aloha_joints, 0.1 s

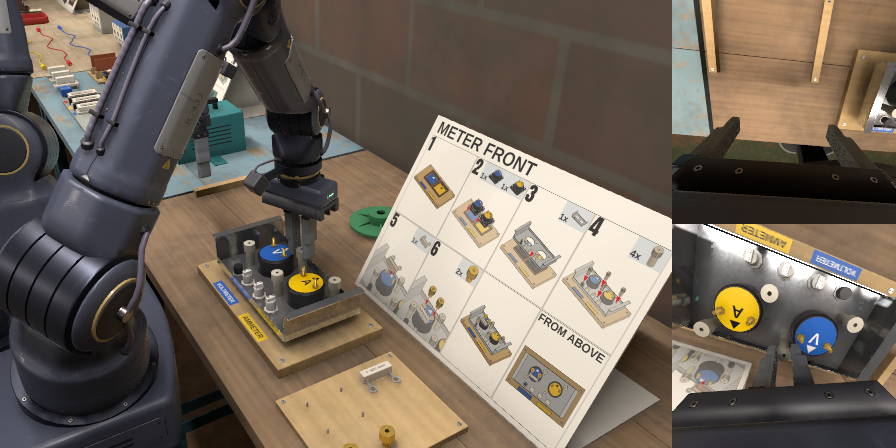R joints -32 41 -5 105 -21 45 -159, 411 -24 78, 0 -1 -100, -41 91 -1, 17. L joints -16 6 -14 124 -24 53 17, 335 238 151, 1 0 -100, 1 -100 0, 110. Torso joints 472. Base. Camera 15 -777 595, 45 74 -49, 85 -52 0
[-0.281, 0.101, -0.250, 2.169, -0.415, 0.923, 0.301, 1.00, -0.554, 0.722, -0.079, 1.833, -0.374, 0.793, -2.783, 0.15, 0.472, 0.000, 0.000, 0.000]

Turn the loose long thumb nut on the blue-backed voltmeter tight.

[-0.280, 0.102, -0.250, 2.170, -0.415, 0.921, 0.300, 1.00, -0.653, 0.735, -0.211, 1.832, -0.245, 0.769, -2.403, 0.00, 0.472, 0.000, 0.000, 0.000]
